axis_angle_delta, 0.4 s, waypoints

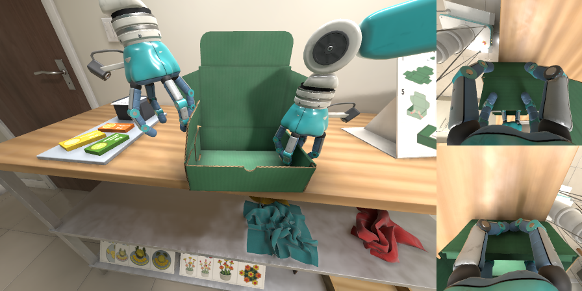R 471 -94 32, 0 1 -100, -84 54 1, 12, tips 0 -9 119, 9 0 119, 0 17 120, -16 0 120. L 408 163 128, 4 -17 -98, 55 83 -12, 70, tips 0 42 123, 41 0 123, 0 -42 123, -41 0 123. Base. Head 12 32. Camera 164 19 237, 83 18 -53, 21 -98 0

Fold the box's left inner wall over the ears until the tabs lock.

right position: 0.0 0.0 0.0; rotation: -0.15 -0.28 0.95 0.1; gripper: 0.0; thumb: 0.1 0.7 -0.5; index: -1.7 -0.4 -1.2; middle: 0.6 -0.8 -0.4; ring: 0.6 -0.4 -0.3
left position: 1.2 -3.3 -4.3; rotation: 0.98 0.18 0.04 10.3; gripper: 7.0; thumb: 0.0 0.1 0.0; index: 0.1 0.0 0.0; middle: 0.0 0.0 0.0; ring: 0.0 0.0 0.0
base: 0.0 0.0 0.0
